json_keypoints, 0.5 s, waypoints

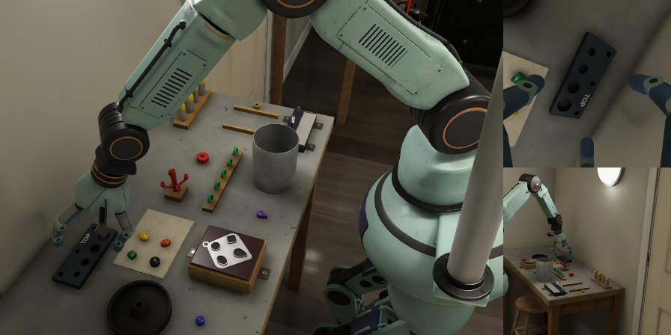R 553 283 78, 37 17 -91, 93 -3 37, 104, tips 0 -60 146, 52 30 147, -51 30 146. Base. Camera 91 719 783, 22 -68 -69, -95 -32 1
{"arm": {"points": [508.7, 262.5, 187.4, 495.2, 285.4, 55.1, 610.2, 281.2, 100.4], "thumb": [0.0, -60.2, 146.3], "index": [52.2, 29.9, 146.5], "middle": [-51.3, 29.6, 146.4]}, "base": [0.0, 0.0, 0.000]}

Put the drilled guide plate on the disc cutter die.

{"arm": {"points": [567.2, 291.2, 174.7, 514.8, 295.2, 50.3, 638.1, 297.0, 59.9], "thumb": [0.0, -60.2, 146.7], "index": [52.5, 30.1, 146.5], "middle": [-51.6, 29.7, 146.4]}}
